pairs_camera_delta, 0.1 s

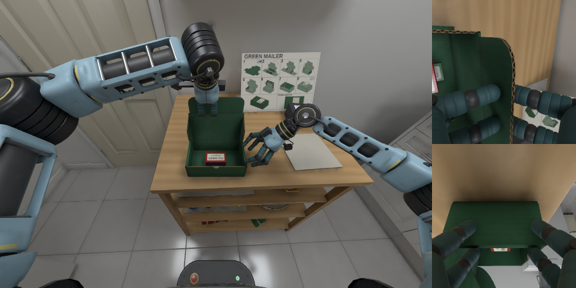R 125 37 548, -63 53 57, 1 73 -68, 60, tips 19 -38 131, 19 38 131, -19 38 131, -19 -38 131. L -25 -138 489, -1 14 99, 0 -99 14, 4, tips 19 9 110, 19 -11 110, -19 -11 110, -19 9 110. Base. Head 0 47. Camera 501, 0 -68 -73

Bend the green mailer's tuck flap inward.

R: position x=+0 y=+6 z=+7 rotation rx=+0.1 ry=+0.8 rz=-0.7 grip=+1 thumb thumb_x=+0 thumb_y=+0 thumb_z=+0 index index_x=+0 index_y=+0 index_z=+0 middle middle_x=+0 middle_y=+3 middle_z=+1 ring ring_x=+0 ring_y=+0 ring_z=+0 | L: position x=+0 y=+0 z=+2 rotation rx=+0.0 ry=+0.0 rz=+0.0 grip=-4 thumb thumb_x=+0 thumb_y=-5 thumb_z=-5 index index_x=+0 index_y=+7 index_z=-6 middle middle_x=+0 middle_y=+7 middle_z=-6 ring ring_x=+0 ring_y=-6 ring_z=-6 | base forward=+0 left=+0 turn_left=+0.0 | head pan=+0.1 tilt=-0.1
